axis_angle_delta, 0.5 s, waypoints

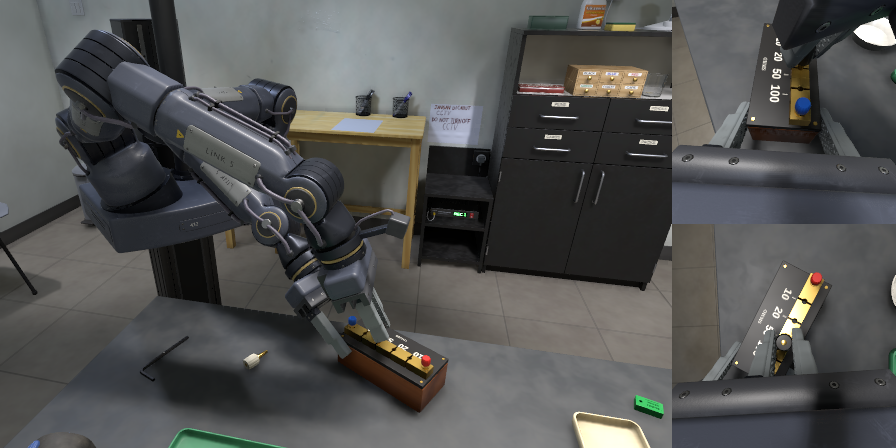R 687 -27 868, 33 27 -90, 64 -77 0, 17. L 638 -20 818, 81 12 -57, 14 -99 0, 70. Camera 1030 -401 1272, -69 58 -43, 65 76 0

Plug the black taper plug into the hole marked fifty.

right position: -0.1 0.0 -0.9; rotation: -0.07 0.89 -0.44 0.8; gripper: 0.0
left position: 0.0 0.0 -0.6; rotation: -0.23 0.97 -0.01 1.1; gripper: 6.0
